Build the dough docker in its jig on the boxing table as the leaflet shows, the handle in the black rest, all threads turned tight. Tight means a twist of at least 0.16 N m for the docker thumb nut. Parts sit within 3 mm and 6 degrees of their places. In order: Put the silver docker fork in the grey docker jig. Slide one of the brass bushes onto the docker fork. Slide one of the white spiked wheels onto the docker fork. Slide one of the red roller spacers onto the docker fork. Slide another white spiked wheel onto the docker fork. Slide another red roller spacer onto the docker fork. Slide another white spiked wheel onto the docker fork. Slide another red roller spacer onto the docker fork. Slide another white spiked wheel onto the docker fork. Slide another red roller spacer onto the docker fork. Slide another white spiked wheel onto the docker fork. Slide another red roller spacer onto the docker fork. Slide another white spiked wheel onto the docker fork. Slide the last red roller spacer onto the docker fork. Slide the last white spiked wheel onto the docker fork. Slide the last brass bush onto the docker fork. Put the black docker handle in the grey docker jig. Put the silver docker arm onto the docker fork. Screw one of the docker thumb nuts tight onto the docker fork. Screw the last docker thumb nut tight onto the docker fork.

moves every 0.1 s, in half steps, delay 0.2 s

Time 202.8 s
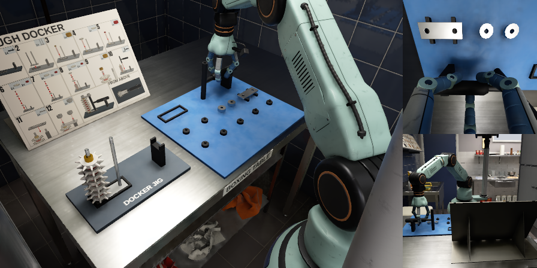C541 R519630483500600500404500473029t500477646i518509645m479513647e543540404

R501444498t500503499i496501499m510494496
R497432493t500502499i497502499m508494496
R492428483m508495496
R475436453t500502499i497502499m508495497
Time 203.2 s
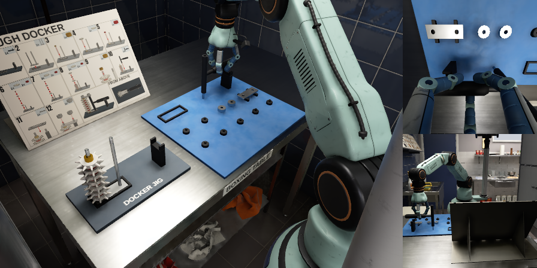C541 R519622483500600500404500473026t500479645i516506644m478513647e543538402

R460444425i496501499
R449450405t500504498i494500497m511493495
R447456397t500505498i493499497m512492494
R447460394t500506498i492499497m513491494
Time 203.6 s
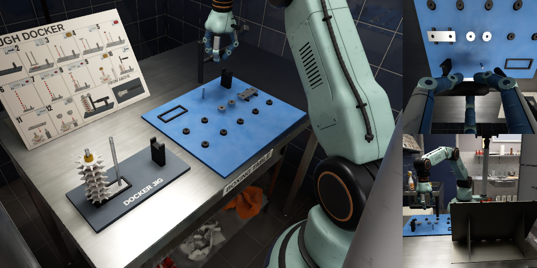C541 R514608474500600500404500473027t500478645i517506644m478513647e542527393

R445458393t500507498i491498497m515490494
R444458395t500508497i490498496m515490493
R444460395t500506498i491500497m515491494
R444460395t500502499i494503499m512493495
